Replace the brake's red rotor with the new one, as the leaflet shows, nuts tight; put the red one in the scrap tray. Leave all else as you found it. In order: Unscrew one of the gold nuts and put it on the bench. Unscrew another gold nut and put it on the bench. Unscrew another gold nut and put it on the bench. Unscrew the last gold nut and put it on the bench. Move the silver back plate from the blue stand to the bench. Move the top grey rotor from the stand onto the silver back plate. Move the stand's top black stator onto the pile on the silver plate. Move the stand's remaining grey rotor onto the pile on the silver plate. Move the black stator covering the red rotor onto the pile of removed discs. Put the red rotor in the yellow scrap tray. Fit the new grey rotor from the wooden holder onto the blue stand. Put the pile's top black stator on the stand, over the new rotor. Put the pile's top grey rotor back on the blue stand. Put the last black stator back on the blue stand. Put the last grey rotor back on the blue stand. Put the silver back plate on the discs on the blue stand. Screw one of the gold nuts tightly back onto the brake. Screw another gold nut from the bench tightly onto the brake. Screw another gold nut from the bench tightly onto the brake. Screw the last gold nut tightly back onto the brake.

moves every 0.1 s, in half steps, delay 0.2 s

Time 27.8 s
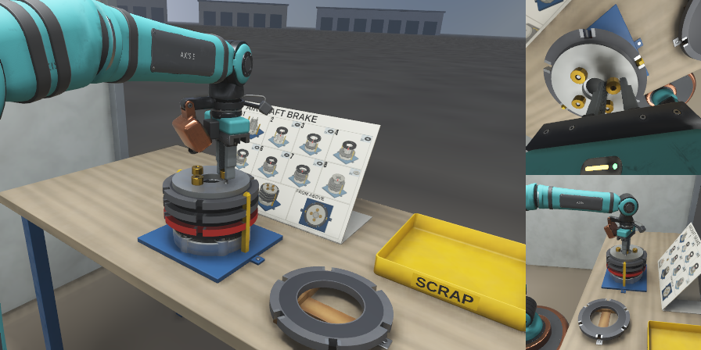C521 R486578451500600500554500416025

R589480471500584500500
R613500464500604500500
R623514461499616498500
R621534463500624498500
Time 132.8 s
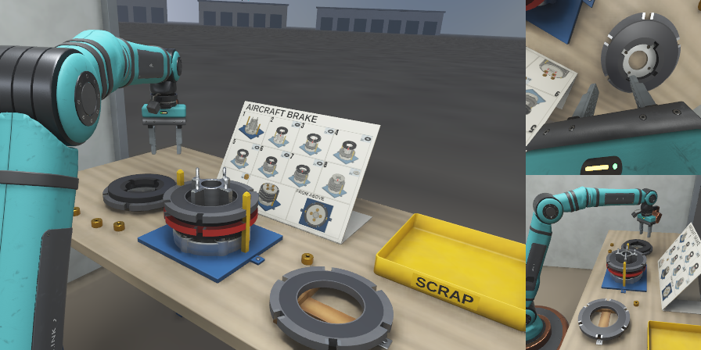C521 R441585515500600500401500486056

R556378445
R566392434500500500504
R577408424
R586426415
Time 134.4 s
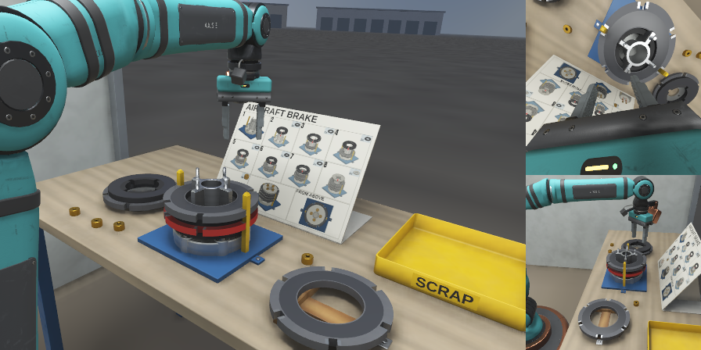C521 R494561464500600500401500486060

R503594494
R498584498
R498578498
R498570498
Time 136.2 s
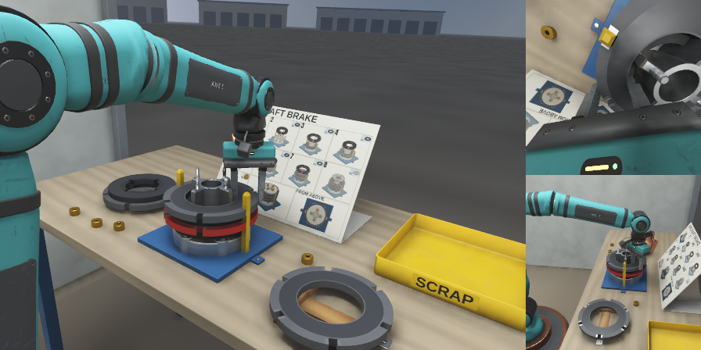C521 R498596461500600500401500486048

R498444498
R498436498
R498434498
R498436500
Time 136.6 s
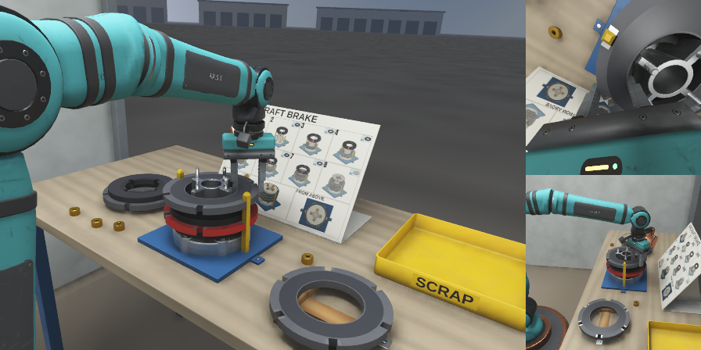C521 R498590461501600500401501486048

R498438500
R496440499
R494440501
R479448517
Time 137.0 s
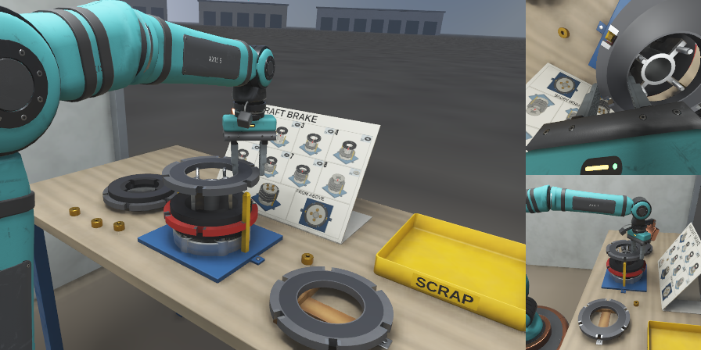C521 R498580461501600500401501486048

R460458539
R435474564
R416484581499500504500
R407492592
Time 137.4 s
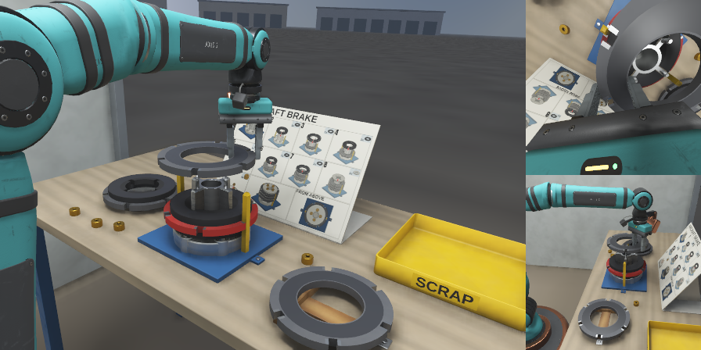C521 R495572465501600500401501486048

R402496596
R403500596
R403504594
R405512594
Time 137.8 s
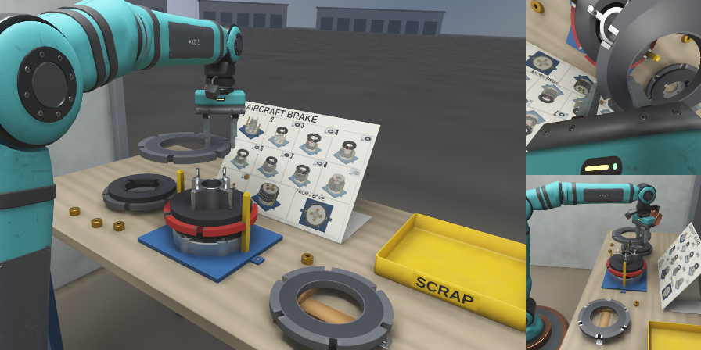C521 R479572481501600499401501487048

R405520594
R407532593
R412544589
R419562580
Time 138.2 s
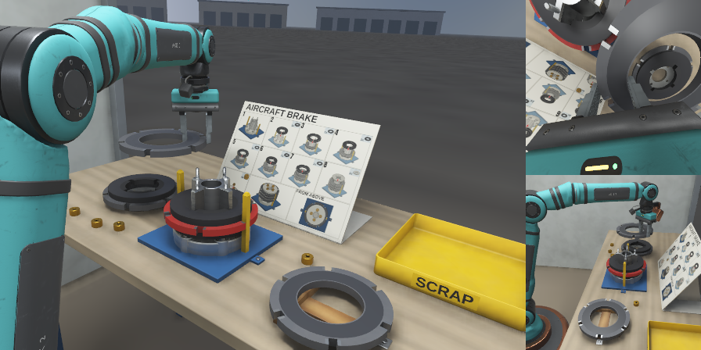C521 R463575497501600500401501487048

R428578573
R440596559
R452606546
R470610528
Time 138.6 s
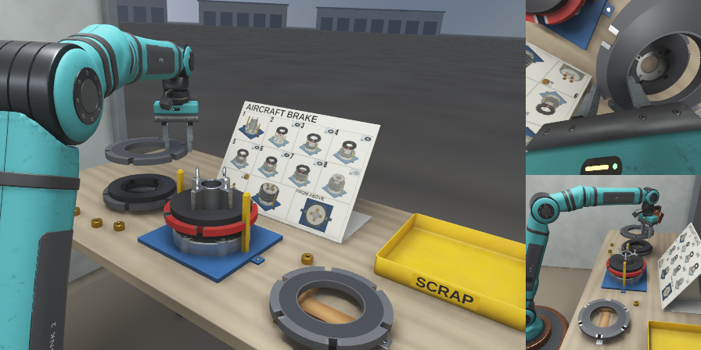C521 R449586512502600500401502487048

R482602514
R493578505
R498550500
R500522498
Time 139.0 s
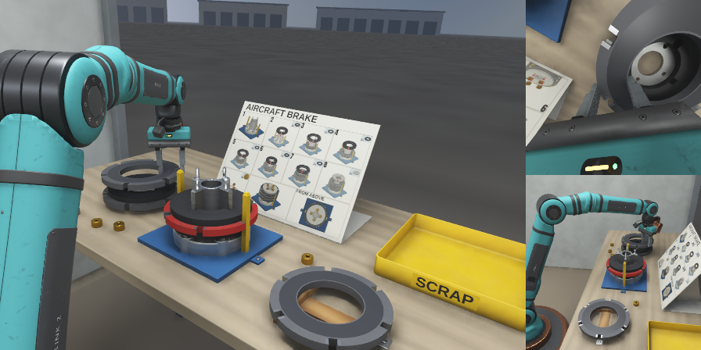C521 R443606517502600500401502487048

hold
hold
hold
hold
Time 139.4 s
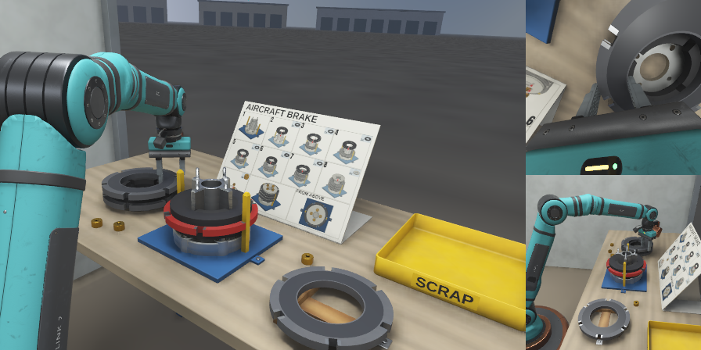C521 R443611517500600500401500486048

R500498498500500500512
hold
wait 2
R502492498
R500482498
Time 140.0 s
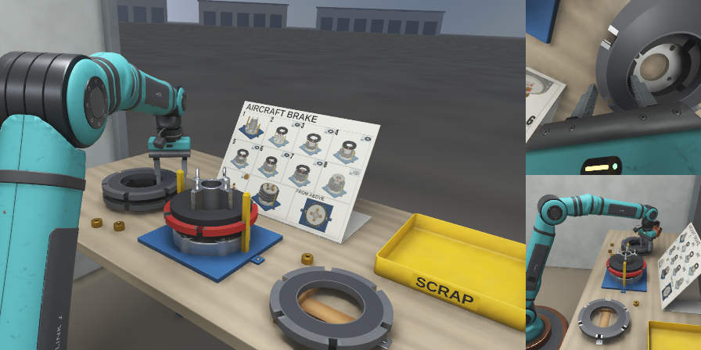C521 R443611517501600500401501486060

R500462498
R501442496
R507418491
R517394480
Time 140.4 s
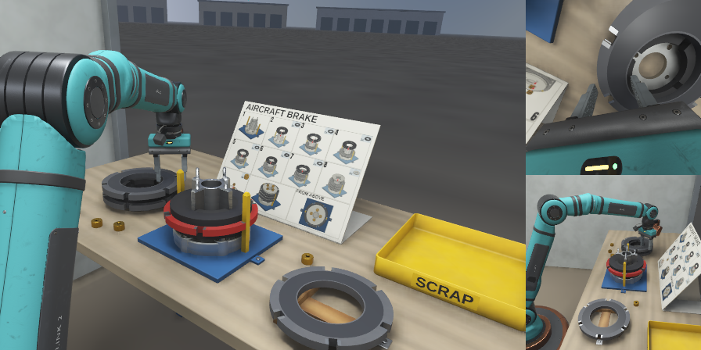C521 R443607517500600500401500486060

R531384466
R545384450
R560402433500500500493
R574420419
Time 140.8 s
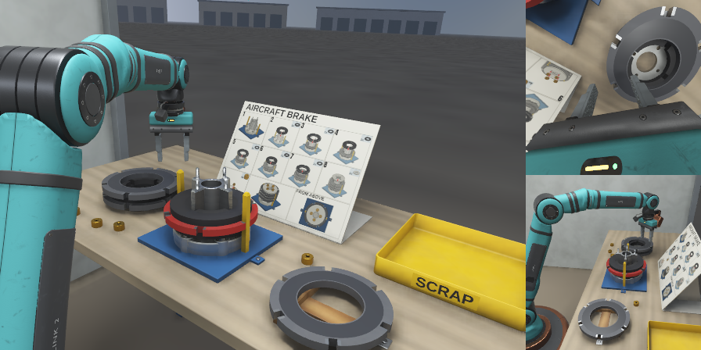C521 R446590514500600500401500486060

R583440408
R588456403
R590470401500500500500
R590482399
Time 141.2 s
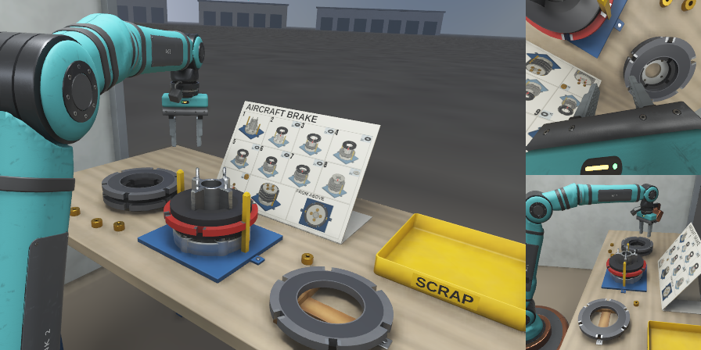C521 R459577500500600500401500486053

R593490398
R591494397
R591496397
R590496399
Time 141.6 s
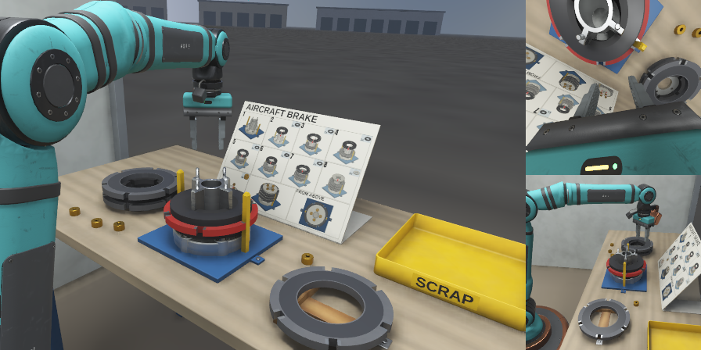C521 R475574483500600500401500487053

R586502405
R576510417
R554528441
R529544466
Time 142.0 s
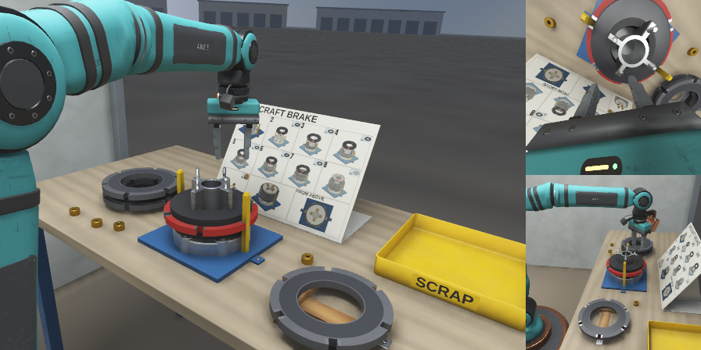C521 R490574466500600500401500487053

R510562487
R501572496
R498568500
R498560498
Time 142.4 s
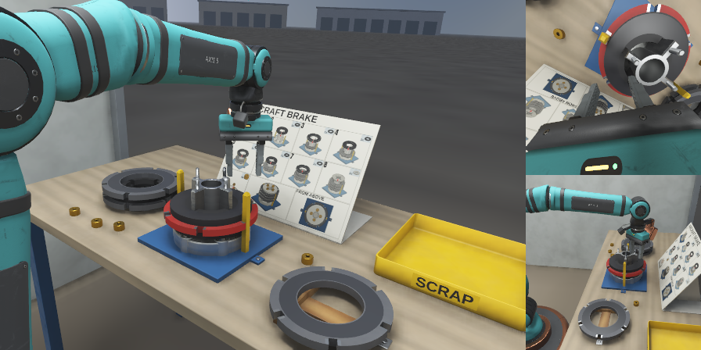C521 R496583460500600500401500486053

R496546497500500502500
R496536497499500508500
R494526497498500514500
R494520499498500518500
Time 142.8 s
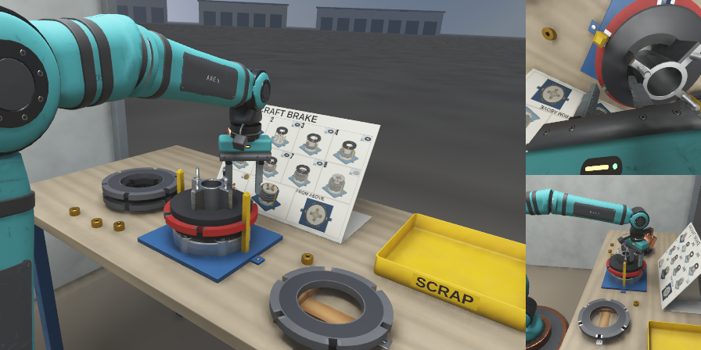C521 R496593460499600500401499486053

R494516499500500514500
R496516499
R498512498
R498506498
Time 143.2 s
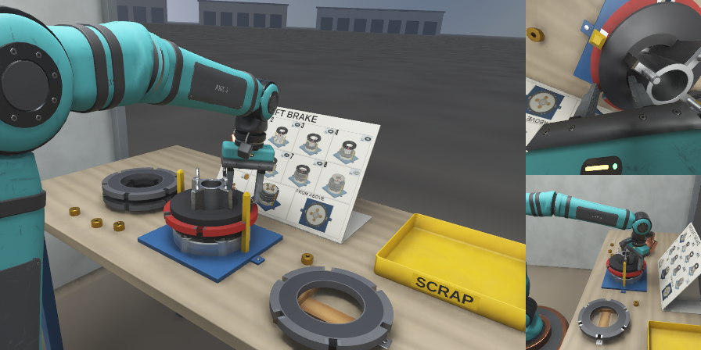C521 R495597460490600499401490487053

hold
hold
hold
R500500498501500494500
R502500498501500490500
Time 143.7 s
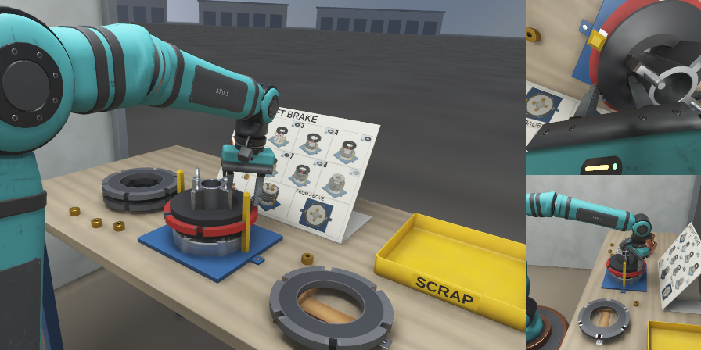C521 R495599460490600499401490487053

R502502498502500484500
R500502498502500484500
R496500499502500488500
R492498499
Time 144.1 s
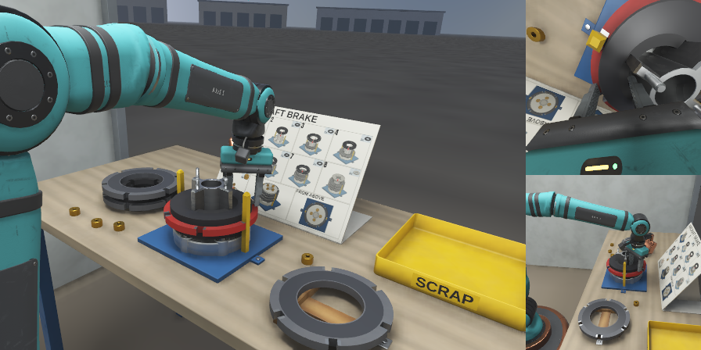C521 R495599460496600500401496487053

hold
hold
R494498497500500500494
hold
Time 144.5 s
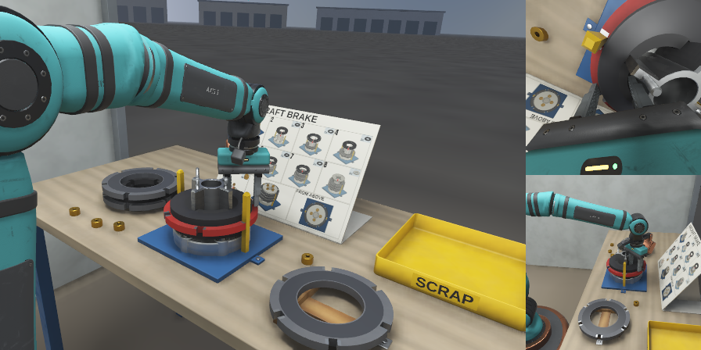C521 R495600460500600500401500487052

hold
hold
R498496500500500500460
R498496500500500500460
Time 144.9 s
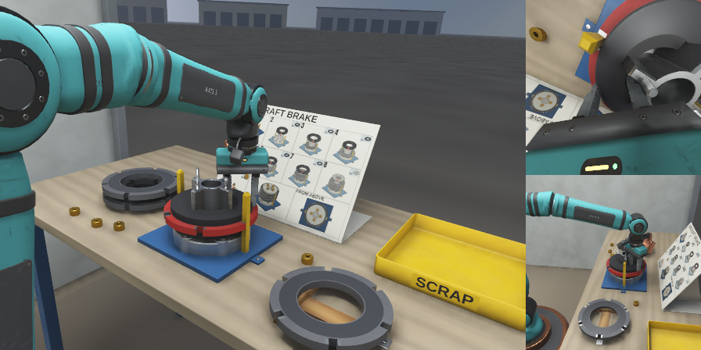C521 R495600460500600500401500487046

R498494500500500500490
R498486498500500500490
R498474498500500500490
R498456498
R498444498
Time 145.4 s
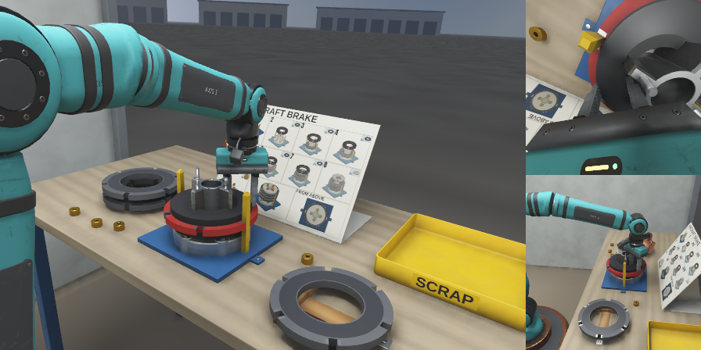C521 R495600460500600500401500486044

R498436498
R498434498
R498434500
R498438500
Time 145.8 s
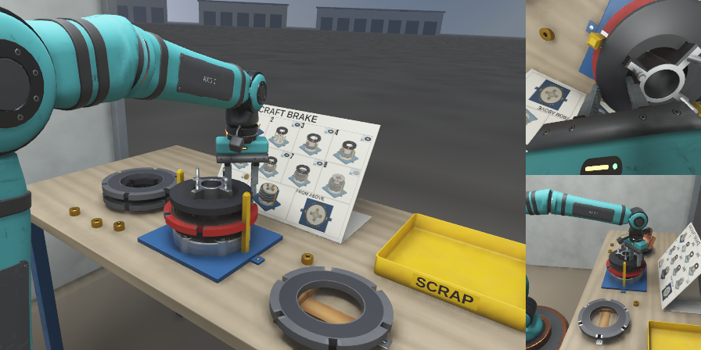C521 R495592460501600500401501486044

R498438500
R498438498
R496440501
R486444510
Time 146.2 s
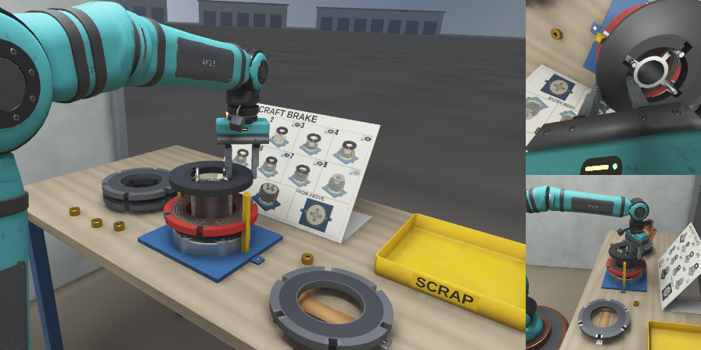C521 R495582460501600500401501486044

R463458535
R437470560
R416486583
R407494592
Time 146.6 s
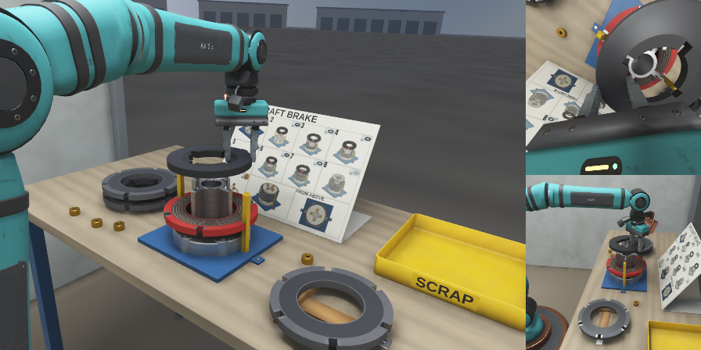C521 R493573462501600500401501486044

R402500596
R402506598
R400510598
R402516598
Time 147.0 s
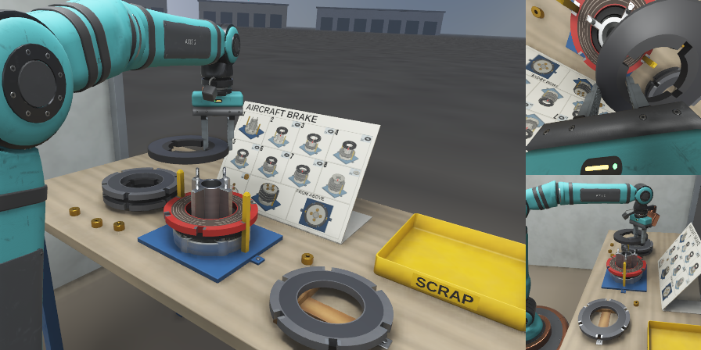C521 R478572478501600500401501487044

R402526596
R407534594
R409546591
R416560586
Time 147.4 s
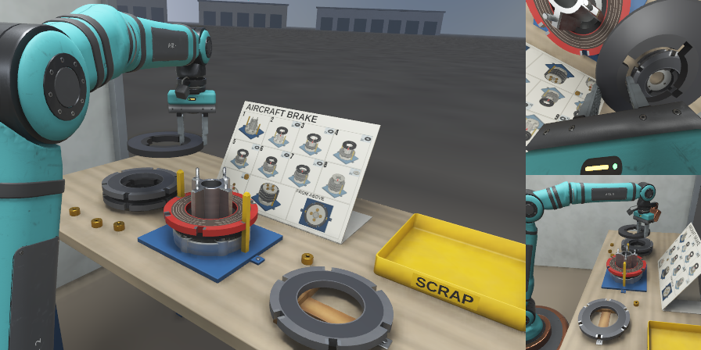C521 R461575495501600500401501487044

R423578574
R437594564
R456602544
R472600527
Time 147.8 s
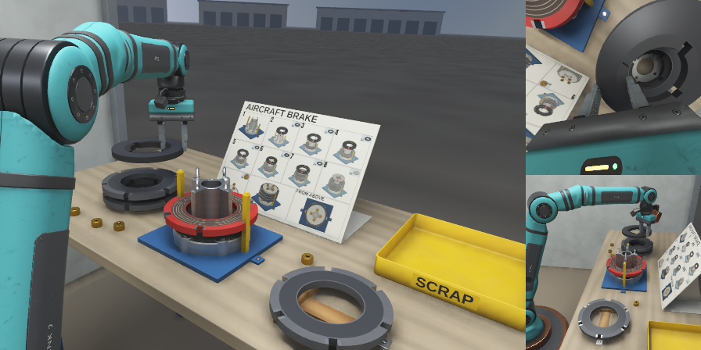C521 R446585510501600500401501487044

R488580511
R496554501
R500524498
R501506496
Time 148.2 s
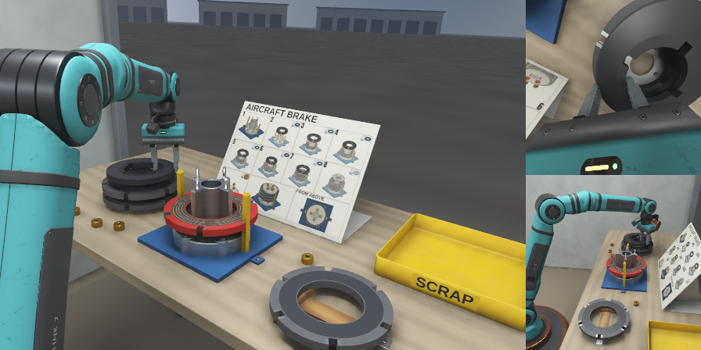C521 R440603517501600500401501487044

hold
hold
R502498498500500500512
hold
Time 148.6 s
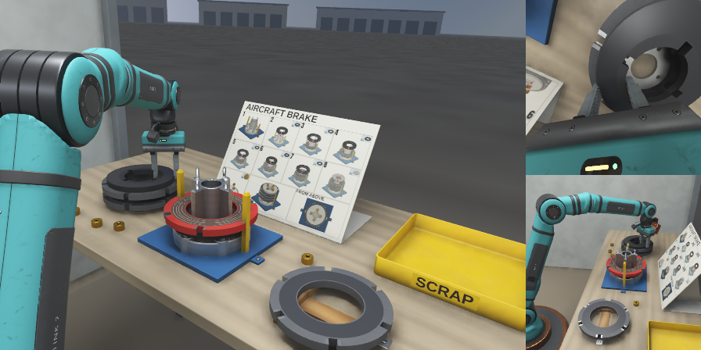C521 R439607517500600500401500486044

hold
R500498498
R500498498
hold
R500496498
R500486498
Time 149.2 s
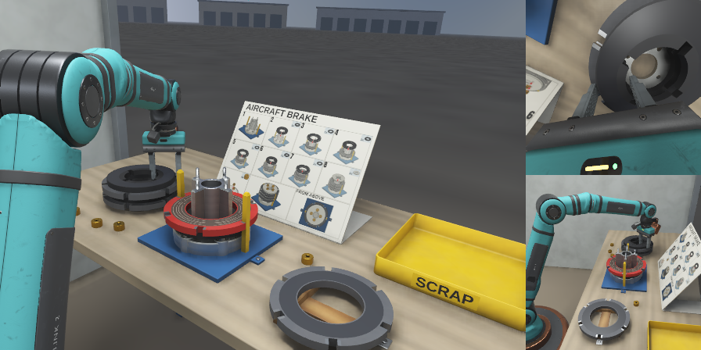C521 R439607517500600500401500487056

R500472498
R502448498
R503426496
R505398495
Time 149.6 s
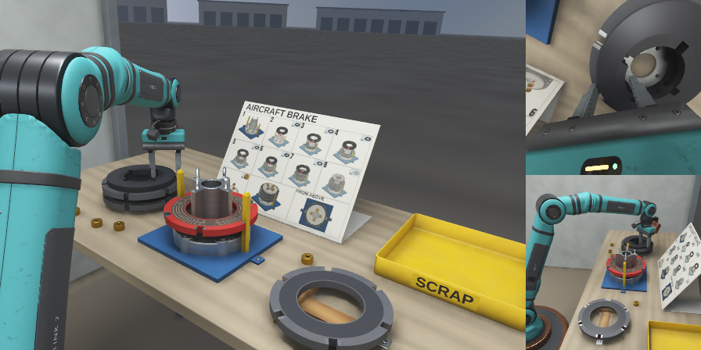C521 R439605517500600500401500487056

R510378489
R517366482
R526366475
R535370464
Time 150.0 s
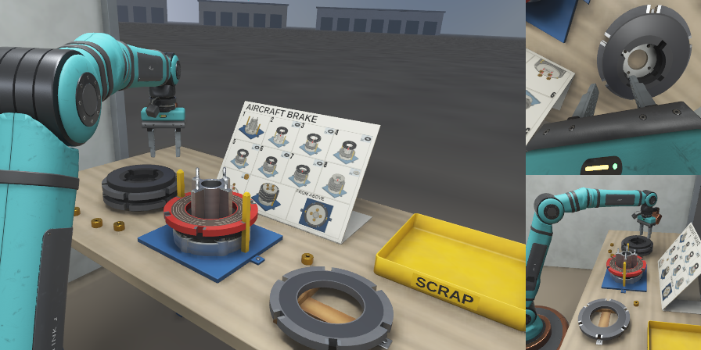C521 R440587516500600500401500487056

R547378454
R559388441
R568400431500500500504
R579418422
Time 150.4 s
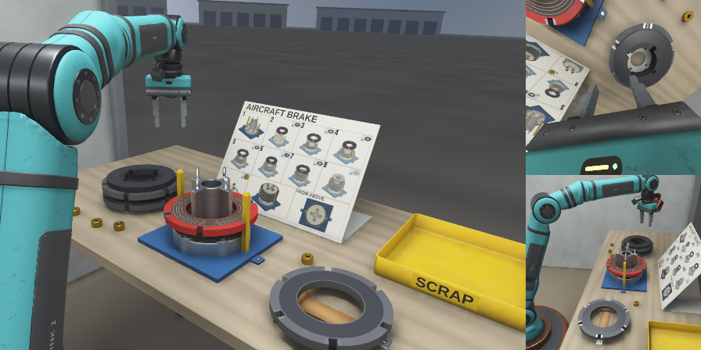C521 R447565510500600500401500487056

R586436415
R595456408
R598470404
R600484403
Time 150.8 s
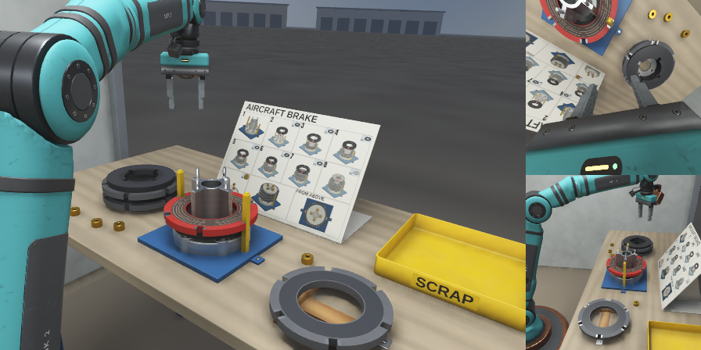C521 R460552497500600500401500487060

R598496402
R598512404
R596526406
R589546411
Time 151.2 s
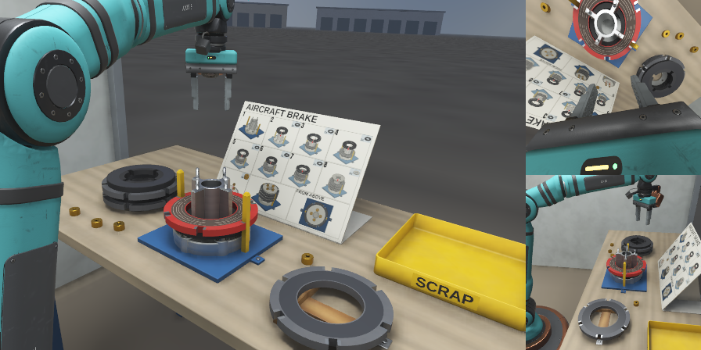C521 R475549482500600500401500487060

R579566420
R563592436
R547608452
R528612472
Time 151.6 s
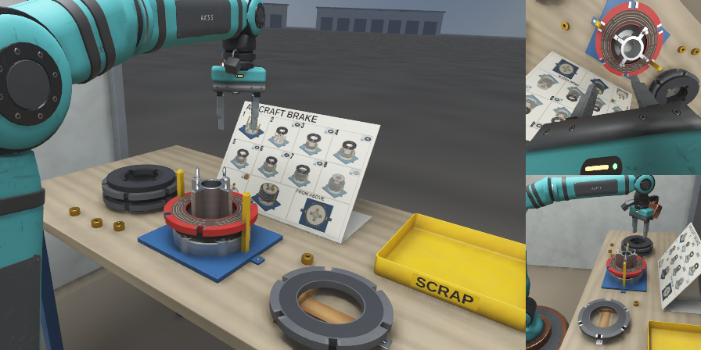C521 R493559466500600500401500487060

R514604484
R503592494
R499584496
R498578498
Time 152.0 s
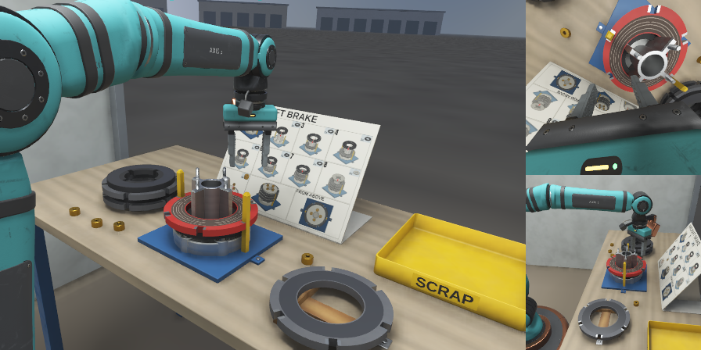C521 R498578461500600500401500487060

R498576498
R498574500
R498572500
R498560498
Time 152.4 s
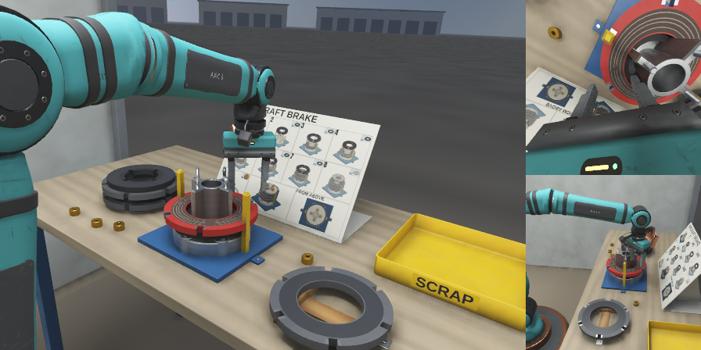C521 R498592461500600500401500487060

R500546498
R498526498
hold
hold
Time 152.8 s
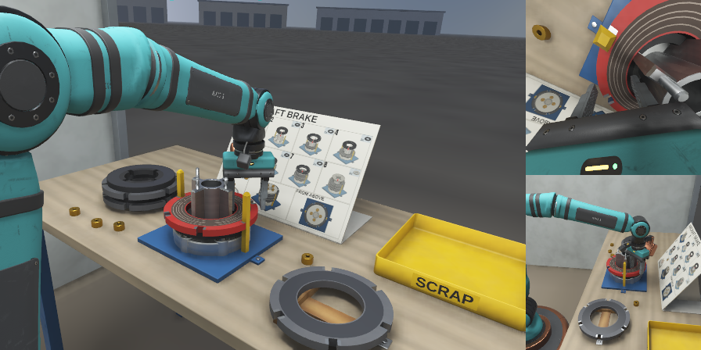C521 R498603461500600500401500487060

hold
R500498498500500500460
R500498498500500500460
R500498498500500500460
R498498500500500500490
